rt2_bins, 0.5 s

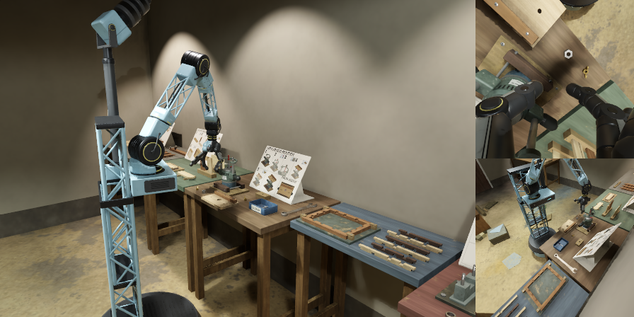R 504 364 1008, -5 3 -100, -81 58 6, 36, tips 0 -31 176, 30 124 157, 0 28 178, -30 122 160. Base. Camera -163 -1633 1564, 38 89 -23, 92 -39 -1

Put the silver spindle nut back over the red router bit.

0 90 129 49 126 128 144 196 128 128 128 128 128 128 128 128 128 128 129 127 128 128 128
